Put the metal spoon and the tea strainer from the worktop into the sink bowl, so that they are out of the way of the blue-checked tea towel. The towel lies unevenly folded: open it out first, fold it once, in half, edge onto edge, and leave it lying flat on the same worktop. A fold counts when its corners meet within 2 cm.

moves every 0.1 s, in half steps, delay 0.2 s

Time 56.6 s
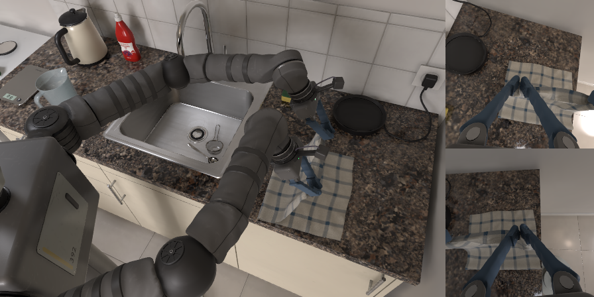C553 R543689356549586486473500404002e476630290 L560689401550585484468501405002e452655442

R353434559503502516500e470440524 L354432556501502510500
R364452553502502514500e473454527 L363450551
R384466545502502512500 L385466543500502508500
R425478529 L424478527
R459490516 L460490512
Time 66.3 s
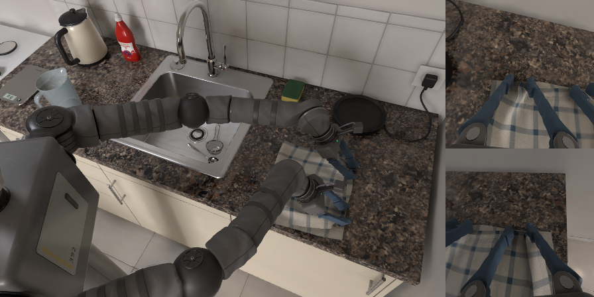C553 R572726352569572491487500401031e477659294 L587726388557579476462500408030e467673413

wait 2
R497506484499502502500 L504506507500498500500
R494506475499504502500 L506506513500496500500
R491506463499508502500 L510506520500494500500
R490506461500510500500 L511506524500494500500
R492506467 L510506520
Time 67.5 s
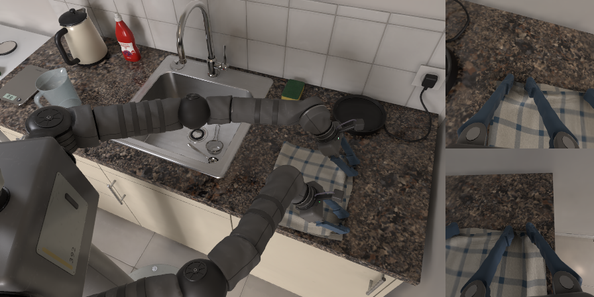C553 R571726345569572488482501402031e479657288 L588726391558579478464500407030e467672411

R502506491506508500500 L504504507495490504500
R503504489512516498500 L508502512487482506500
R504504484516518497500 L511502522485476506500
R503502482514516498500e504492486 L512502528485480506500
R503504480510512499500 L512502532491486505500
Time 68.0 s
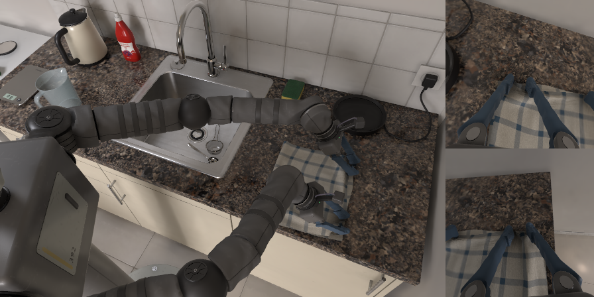C553 R571726345568572487476505403030e480657287 L589726392558579478471494404030e468671409

R503504480 L511502530
R504502484 L507500523
R501496489 L504494513
R500480494498500501500 L500480508502500499500
R494464500498496501500 L495462506504504499500
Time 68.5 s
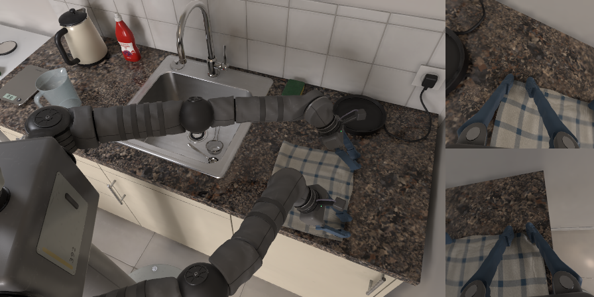C553 R571726342568572487472510405030e480656285 L591726397557579478477490403030e471667403

R481450508494492502500 L481448508507508496500
R467446514490490503500 L464446513509514495500
R446454522487486504500 L443454519513518494500
R437462525484486503500 L432464523513518496500
R447476518488488502500 L443478517510514497500
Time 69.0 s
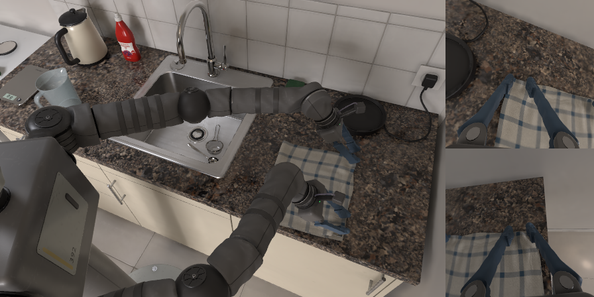C553 R568718343568572487475506403030e481650283 L588718398558579479472494404030e468667413

hold
hold
R498500501
hold
hold
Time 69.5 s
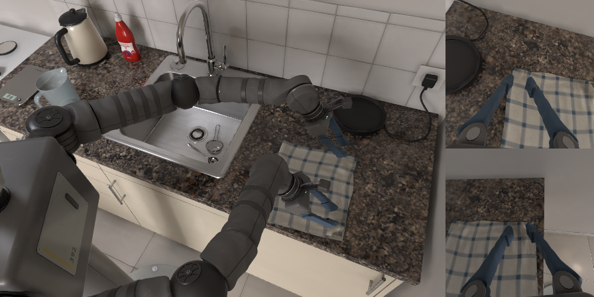C553 R561714346568572487482500402030e480643283 L580715401558579479466500406030e460669429

hold
R493472477502502506540 L482472497501504502540
R487442450503504511540 L465442496501506504540
R479406416503508518540 L444406494502508506540
R472390398505510524540 L431388493502508508540
R471388396505510524540 L429388494503510510540
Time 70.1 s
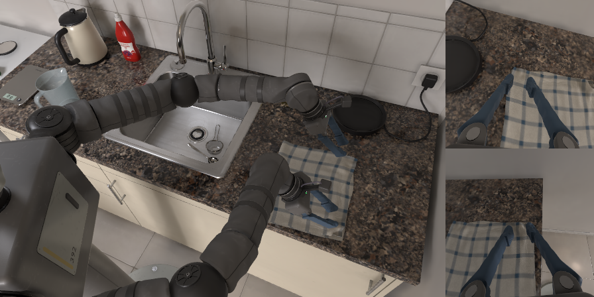C553 R559710342566574487480500402030e481637276 L577710400557580478464500407046e458666433

R473398408504508522540 L436400494503508510540
R479432437503506516540 L455432497502506508533
R490464466501504510540 L477464499
R497488489501502504530
hold
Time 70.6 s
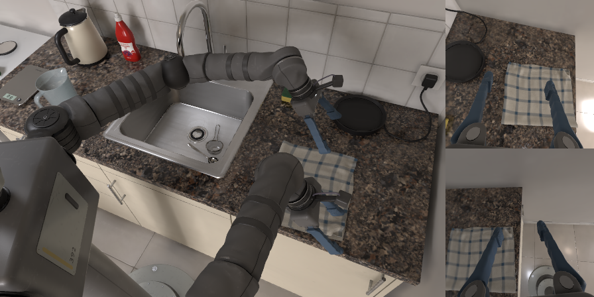C553 R555691324555582486475500403108e478624261 L565691399552582477459500409124e454656440

hold
hold
R500500500 L500500500
hold
hold
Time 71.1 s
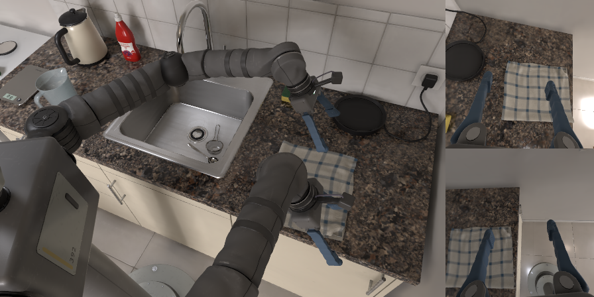C553 R554690324554583486475501403124e478624261 L564690399551583477459500409124e454656440

hold
hold
hold
hold
hold
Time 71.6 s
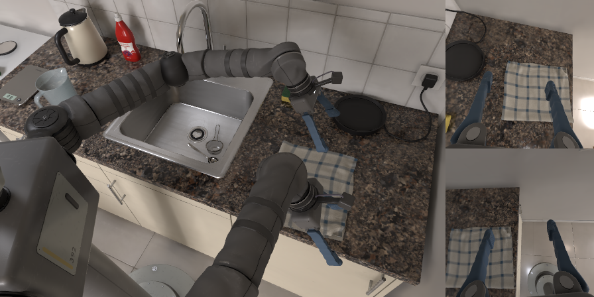C553 R554690324554583486475500403124e478624261 L564690399551583477459500409124e454656440

done
